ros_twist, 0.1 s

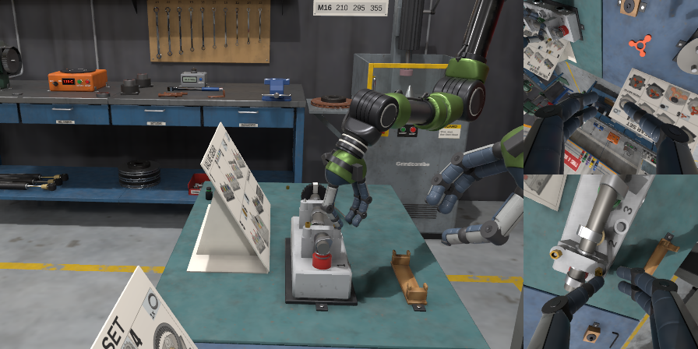R 466 140 164, -7 -4 -100, -85 -51 8, 18, tips 0 -18 146, 12 17 146, -12 17 147. L 408 573 358, 62 -33 -72, -1 91 -42, 36, tips 0 27 145, 12 -26 146, -12 -26 146. Base. Camera 602 1116 585, 4 -95 -32, -100 -5 1

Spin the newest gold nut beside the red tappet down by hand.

right_twist: {linear: {x: 0.027, y: 0.009, z: 0.001}, angular: {x: -0.03, y: 0.01, z: -1.71}}
right_gripper: {position: 0.017}
right_thumb: {thumb_x: 0.000, thumb_y: 0.000, thumb_z: 0.000}
right_index: {index_x: 0.000, index_y: 0.000, index_z: 0.000}
right_middle: {middle_x: 0.000, middle_y: 0.000, middle_z: 0.000}
left_twist: {linear: {x: 0.003, y: 0.002, z: -0.002}, angular: {x: 0.00, y: 0.00, z: 0.00}}
left_gripper: {position: 0.036}
left_thumb: {thumb_x: 0.000, thumb_y: 0.000, thumb_z: 0.000}
left_index: {index_x: 0.000, index_y: 0.000, index_z: 0.000}
left_middle: {middle_x: 0.000, middle_y: 0.000, middle_z: 0.000}
cmd_vel: {linear: {x: 0.000, y: 0.000}, angular: {z: 0.00}}
